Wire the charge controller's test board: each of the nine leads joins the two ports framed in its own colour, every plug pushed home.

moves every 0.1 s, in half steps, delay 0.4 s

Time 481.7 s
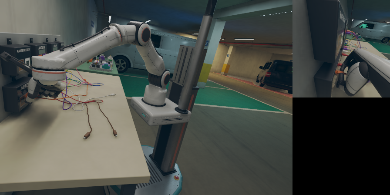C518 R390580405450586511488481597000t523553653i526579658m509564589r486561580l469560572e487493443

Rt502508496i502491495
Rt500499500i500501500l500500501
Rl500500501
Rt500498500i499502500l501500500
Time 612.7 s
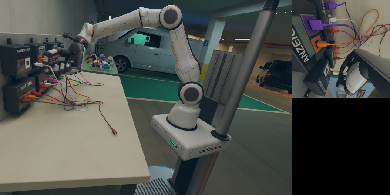C518 R401543407462509408514599504000t524553655i527577658m509563589r485561580l469559572e522470444

R490498499
R491498497
hold
hold
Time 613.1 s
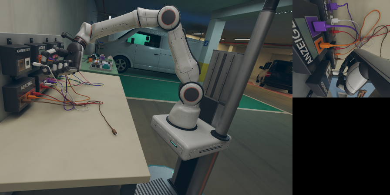C518 R398543408462509408514599504000t524553655i527577658m509563589r485561580l469559572e520471445

hold
R503498500
hold
hold
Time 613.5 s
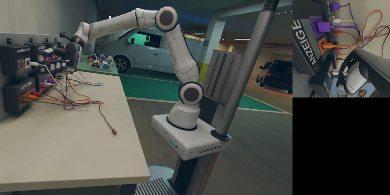C518 R396543407462509408514599504000t524553655i527577658m509563589r485561580l469559572e518472445

R503498500501500496500
R501496501501500493500
R497496500
R496498499
R497498497
R497498497
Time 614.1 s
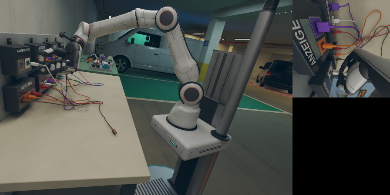C518 R396543407462510408516599505000t524553655i527577658m509563589r485561580l469559572e518472445

R494498497
R494496497
R494496497
hold
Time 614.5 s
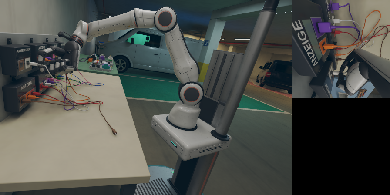C518 R395543407462511408517598505000t523553655i527577658m509563589r485561580l469559572e516473445

hold
hold
hold
R496498496500500500500t506529483i506472481
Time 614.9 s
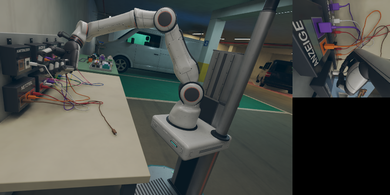C518 R395543407462511408517598505000t523554655i527577658m509563589r485561580l469559572e516473445

R494498495501500499500t506532480i506469477
R491496495t507533479i507469476
R490496493500500497500m500501500
R488496492500500497500
R487496493501500499500
hold
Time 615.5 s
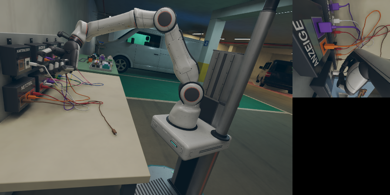C518 R395543407462512408518598505000t523554655i526577658m509563589r485561580l469559572e516473445

R487498493
hold
hold
hold
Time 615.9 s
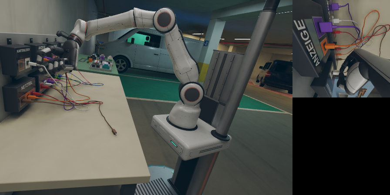C518 R394543407462513408520598506000t522555655i526578658m509564589r485561580l469559572e515474445

R490496493
hold
hold
R487496493500498500500
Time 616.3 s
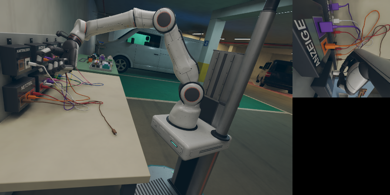C518 R394543407462513408520598506000t522555655i526578658m509564589r485561580l469559572e515474445

R483498492
R481498491499500499500
R483498492500500497500
R483498492
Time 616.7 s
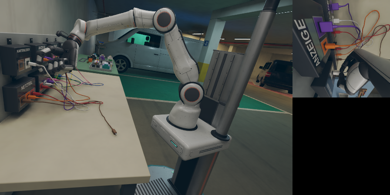C518 R394543407462514408520598506000t522555655i526578658m509564589r485561580l469559572e514474445

R481498491
R484500488
hold
hold
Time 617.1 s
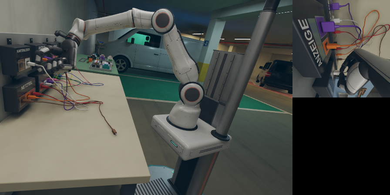C518 R393543407462514408522597506000t521555655i526578658m509564589r485561580l469559572e513475445

hold
hold
R483498486
R478498485
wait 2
R481500485
hold
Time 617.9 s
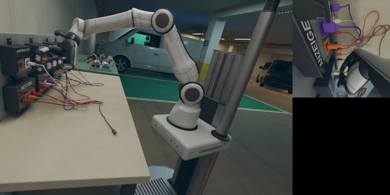C518 R393543407462515408522597506000t520555654i526579658m509564589r485561580l469559572e513476445

hold
R487500488
R494500492
R500500497
R506498500
R508498500
Rt509531480
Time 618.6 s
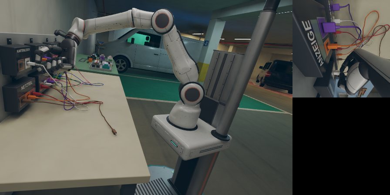C518 R393542407462515409522597506000t520556654i526579658m509564589r485561580l469559572e513475445

Rt506522486i505476483m500500503r500499502l501499502
Rt504504496i502495493m500499505r500499505l501499505
Rt503491500i499509498m500498513r501495510l501497510
R504498501t502489501i498511498m500500509r500497511l501498506
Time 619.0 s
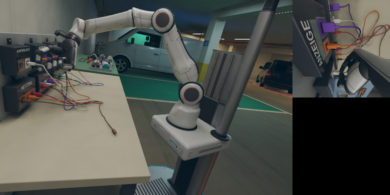C518 R393542407462514408521597506000t522555655i526578658m509564589r485561580l469559572e514475445

Rt501488501i497513501l500499503
Rt500495501i499505501m499500503r500501504l500500502
R503498500m499500503r500501502l501499503
R504498501t500502500l501499503
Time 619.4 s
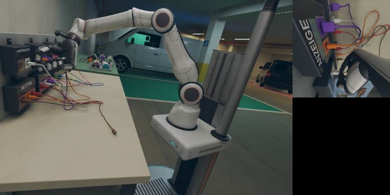C518 R394543407463514408522597506000t524554654i527578655m509563595r486559585l469557578e514475445

R507494510i500499500m500500502
R511490521503500500500m500499502l500500501
R515486531514500502500
R515484533527500506500
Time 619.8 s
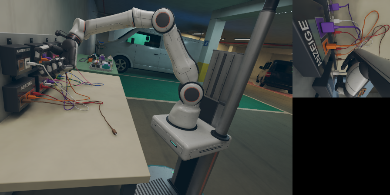C518 R394543407463514408522597506012t525543655i525590657m509563603r486557593l469556583e514475445

R511486521520500505500i500499500
R504494507507500501500
hold
hold
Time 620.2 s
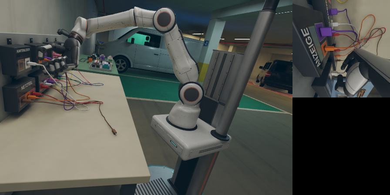C518 R396541412462520410520597513009t525545655i525590657m509562605r486557594l469555584e518472445

B499500500
B492505500
B479513500
B468520500
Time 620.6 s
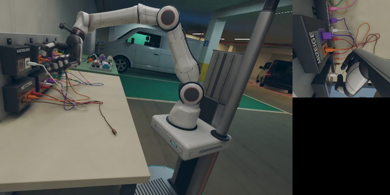C518 R396540414462525411519596519009t525545655i525589657m509562605r486557594l469555584e519471444

B466521500
B472517500
B485509500
hold
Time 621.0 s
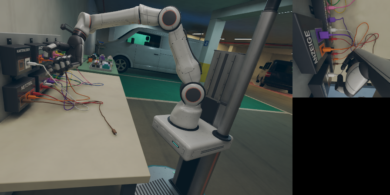C518 R403541414463525411519596519009t525545655i525589657m509562605r486557594l469555584e529471444

hold
hold
hold
hold
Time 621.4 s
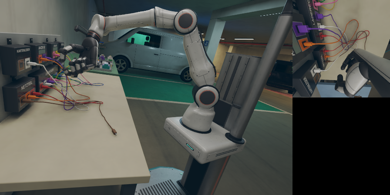C518 R416540413462525411519596519009t525545655i525589657m509562605r486557594l469555584e538471443

hold
hold
R507496498502488513500t500499500
R517494497505474527500
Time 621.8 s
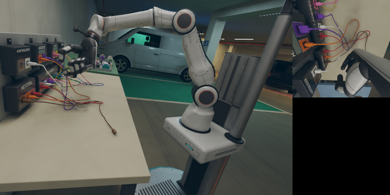C518 R415540413462525411519596519009t525545655i525589657m509562605r486557594l469555584e537471443

R530500495505464535500
R542508490507458539500
R552516486507456542500
R559520484507456542500
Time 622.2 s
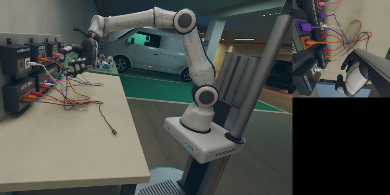C518 R416540412469523408507597522010t525545655i525589657m509562605r486557594l469555584e539471444

R562524484510456542500
R563526482511456541500
R566526480513456542500
R569528479511456544500
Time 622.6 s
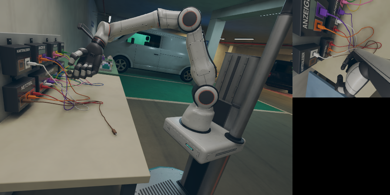C518 R426543410490522403474594524010t525544655i525589657m509562605r486557594l469555584e542469444

R570530478511456544500
R569532479514458543500
R570534478514458543500
R570534478514458543500
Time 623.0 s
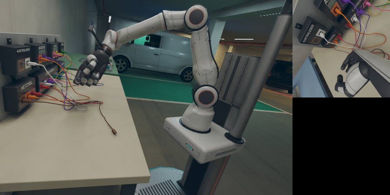C518 R444550405516532407435574514010t525544655i525589657m509562605r486557594l469555584e551465442

R569536477516456545500
R569536477517456543500
R567540478517456543500
R563542480515458542500
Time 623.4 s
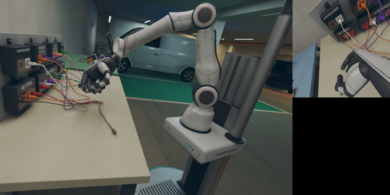C518 R459559401531550419412547496010t525544655i525589657m509562605r486557594l469555584e558462440

R557548480517458541500
R550550481517458538500
R535544489512466531500
R517532494509476520500
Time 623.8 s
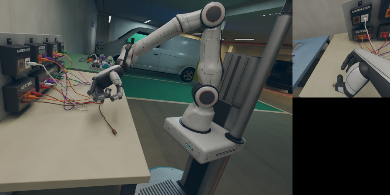C518 R474569397534571438406518470010t525544655i525589657m509562605r486557594l469555584e565460438

R507520498505488510500
R504510498502494504500
hold
hold
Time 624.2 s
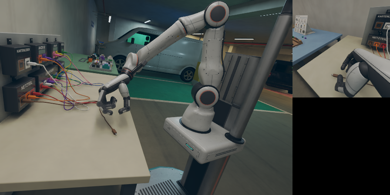C518 R481579395529584454415501447010t525544655i525589657m509562605r486557594l469555584e566460437

hold
hold
R501500501
hold
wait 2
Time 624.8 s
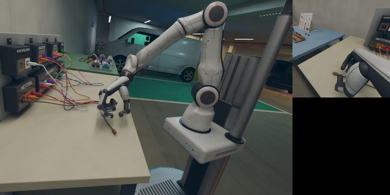C518 R482581395529585456416500445010t525544655i525589657m509562605r486557594l469555584e565460437

hold
hold
R500500500
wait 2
R500498500
hold
R500502497
R504524479
R507544463500502500500
R507548466
R504538479
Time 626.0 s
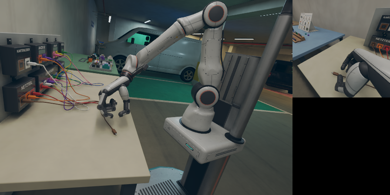C518 R482581395529585456416500445010t525544655i525589657m509562605r486557594l469555584e565460437

R503530491
R501524499
R501520501
R501516501
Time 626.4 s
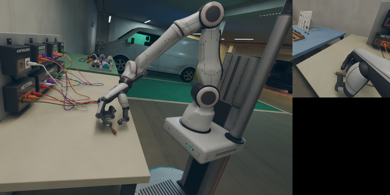C518 R482588389529585456416500446010t525544655i525589657m509562605r486557594l469555584e560461436

R501512501t499500500
Rt499505500i500496500
Ri500496501
hold
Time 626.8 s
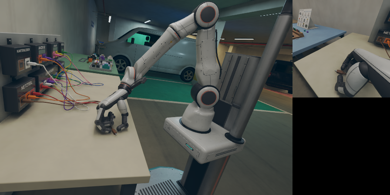C518 R482594387529585455416500446010t525544654i525589656m509562605r486557594l469555584e555463436

Ri500496501
Rt498502501i500496501
Ri500496501
Rt498503501i500496501
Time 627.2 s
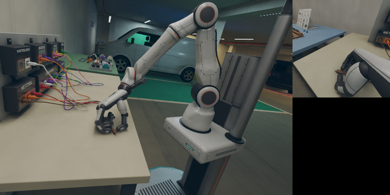C518 R482594388528585455416500446004t526548654i526585656m509562605r486557594l469555584e555463436

Ri500496501
Rt498502499i500498499
Rt499508496i501492496m500500497r500500497l501500497
Rt500515492i503486492m500500495r500500496l501501496
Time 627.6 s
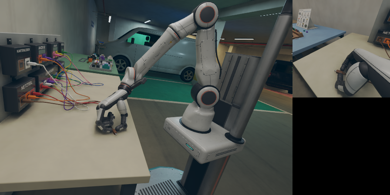C518 R482594388528585455416500446001t526549654i526582656m509562605r486557594l469555584e555463436

Rt500517492i503484491r500500496
Rt500517492m500500495r500500496l501501496
Rm500500496r500500496
Rm500500496r500500496l501501497
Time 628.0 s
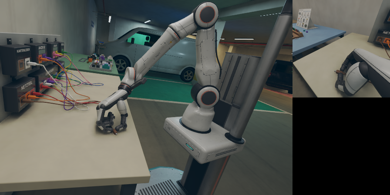C518 R482595388528585455416500446000t526551653i526580655m509562603r486557592l470556583e555463436

Rm500500496r500501496l500501497
Rm500500496r500501496l500501497
R503502500m500500496r500501496l500501497
R501490501m500500496r500501496l500501497
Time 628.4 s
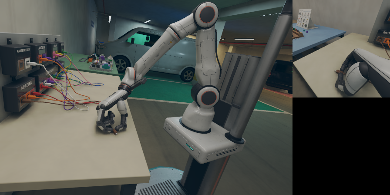C518 R482595388528585455416500446000t526551653i526579655m509562597r486557587l470557578e555463436

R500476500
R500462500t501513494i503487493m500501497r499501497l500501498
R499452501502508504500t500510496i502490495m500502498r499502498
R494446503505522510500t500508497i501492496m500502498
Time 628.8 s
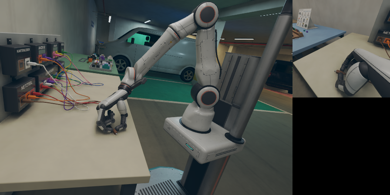C518 R482594388528585456416500446000t526552653i526580655m509562592r486558583l470558574e555463436

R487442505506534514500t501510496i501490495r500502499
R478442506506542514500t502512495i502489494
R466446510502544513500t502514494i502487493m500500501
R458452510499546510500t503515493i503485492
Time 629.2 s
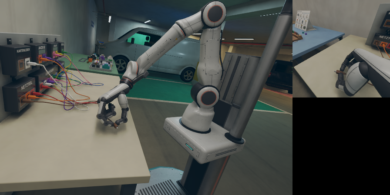C518 R481584388522587455412498453000t525552654i526580656m509564589r486560579l469560572e568460435

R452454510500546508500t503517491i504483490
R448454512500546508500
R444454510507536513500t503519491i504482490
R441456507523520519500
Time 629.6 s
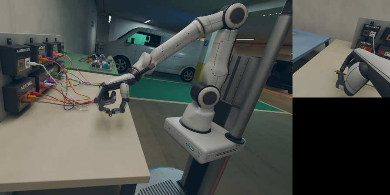C518 R473573390499588453402491484000t525552654i526580656m509564589r486561579l469560572e587459435

R436456503535512522500
R434456503536512520500
R435456505525520515500
R441462507505532510500
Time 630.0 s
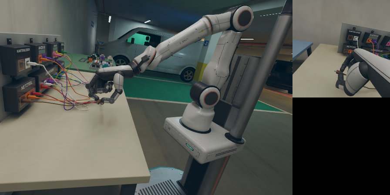C518 R460564393479590462402481509000t525552654i526579656m509564589r486561579l469559572e591459437

R442466509493540507500
R442472509489544506500
R441474507489544506500
R441476507487544505500
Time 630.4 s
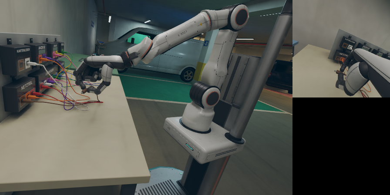C518 R447557395468593481406470516000t525552655i526579656m509564589r486561579l469559572e586459436

R442478506487544505500
R442480506489544506500
R442480506489542506500
R441482505487542505500
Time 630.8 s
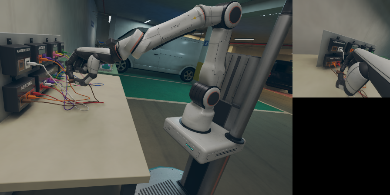C518 R432550397458590486420471552000t525552655i526579656m509564589r486561579l469559572e573459431

R441486502487542505500
R439488500487542507500
R441492499487540507500
R445496497489538506500
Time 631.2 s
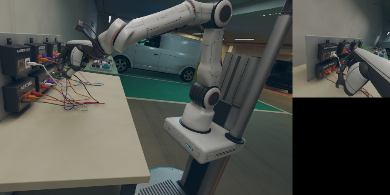C518 R419545399451587492442475578000t525552655i526579656m509564589r486561579l469559572e559462424

R455500496492530506500
R466502495493520504500
R479500496497512503500
R489500498499506501500
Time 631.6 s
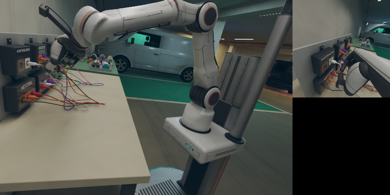C518 R405543399447585500470481594000t525552655i526579656m509564589r486561579l469559572e543471415

Rt503517491i503484491
Rt503513494i502488494m500500499r499501499
Rt502508496i501492496m500500498l500501499
R501498501499500501500m500500499
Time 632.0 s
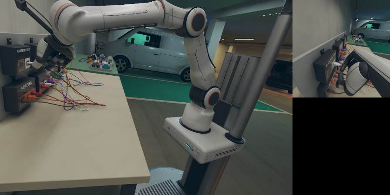C518 R400544398445584503481484597000t525552655i526579656m509564589r486561579l469559572e536476411

Rl501500500
Rm500500501l501499501
hold
hold
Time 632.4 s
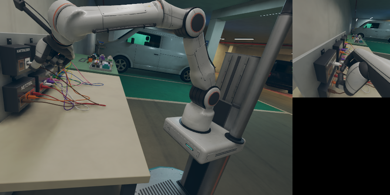C518 R399544398445584503481484597000t526552654i526579657m509564588r485561578l468560571e535476411

hold
hold
hold
hold
hold
